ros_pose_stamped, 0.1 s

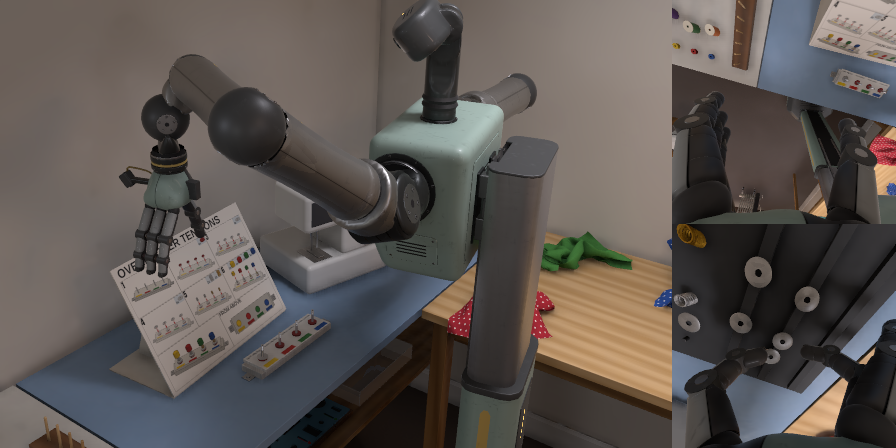R 194 -728 37, 0 -1 -100, -94 -33 0, 34, tips 0 -27 129, 23 103 129, 0 25 131, -23 102 129. L 410 338 428, 0 0 -100, 0 -100 0, 126, tips 0 76 145, 23 -74 147, 0 -74 147, -23 -74 147. Base. Camera -312 1330 1047, 35 -83 -43, -92 -40 2
right_pose: {position: {x: 0.1936, y: -0.7285, z: 0.0374}, orientation: {x: 0.816, y: -0.577, z: 0.004, w: 0.001}}
right_gripper: {position: 0.0344}
right_thumb: {thumb_x: 0.0000, thumb_y: -0.0269, thumb_z: 0.1291}
right_index: {index_x: 0.0230, index_y: 0.1026, index_z: 0.1291}
right_middle: {middle_x: 0.0000, middle_y: 0.0252, middle_z: 0.1306}
right_ring: {ring_x: -0.0230, ring_y: 0.1025, ring_z: 0.1294}
left_pose: {position: {x: 0.4099, y: 0.3379, z: 0.4282}, orientation: {x: -1.000, y: 0.000, z: 0.001, w: 0.001}}
left_gripper: {position: 0.1261}
left_thumb: {thumb_x: 0.0000, thumb_y: 0.0757, thumb_z: 0.1449}
left_index: {index_x: 0.0230, index_y: -0.0740, index_z: 0.1466}
left_middle: {middle_x: 0.0000, middle_y: -0.0740, middle_z: 0.1466}
left_ring: {ring_x: -0.0230, ring_y: -0.0740, ring_z: 0.1466}
base: {forward: 0.0000, left: 0.0000, turn_left: 0.000}

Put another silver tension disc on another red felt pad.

right_pose: {position: {x: 0.1924, y: -0.7273, z: 0.0332}, orientation: {x: 0.817, y: -0.577, z: 0.004, w: 0.001}}
right_gripper: {position: 0.0346}
right_thumb: {thumb_x: 0.0000, thumb_y: -0.0268, thumb_z: 0.1292}
right_index: {index_x: 0.0230, index_y: 0.1025, index_z: 0.1292}
right_middle: {middle_x: 0.0000, middle_y: 0.0248, middle_z: 0.1305}
right_ring: {ring_x: -0.0230, ring_y: 0.1019, ring_z: 0.1292}
left_pose: {position: {x: 0.4098, y: 0.3379, z: 0.4282}, orientation: {x: -1.000, y: 0.000, z: 0.001, w: 0.000}}
base: {forward: -0.0002, left: 0.0000, turn_left: 0.000}
